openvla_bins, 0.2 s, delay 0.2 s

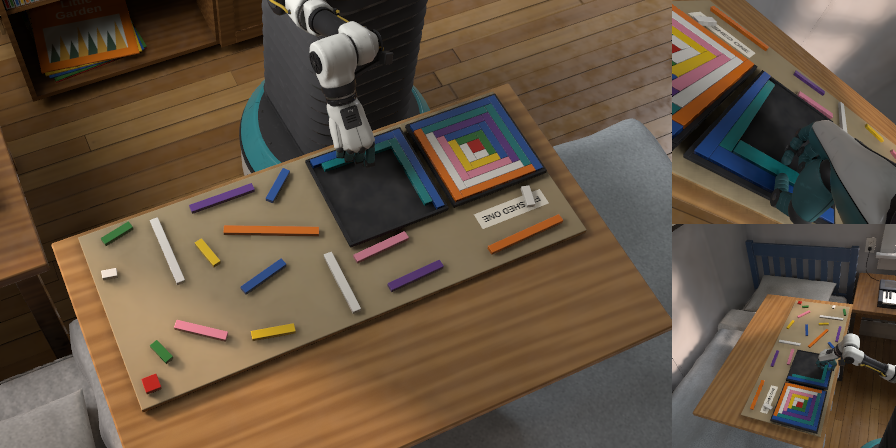R 45 -134 1869, -1 49 87, 38 81 -46, 5, tips 17 32 107, 19 59 108, 7 45 62, -10 43 56, -22 42 51. Base. Camera 1563, 4 -51 -86

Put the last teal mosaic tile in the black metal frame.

128 128 129 128 128 128 19 128 124 130 128 133 130 128 128 128 128 128 128 128 128 128 128 128 128
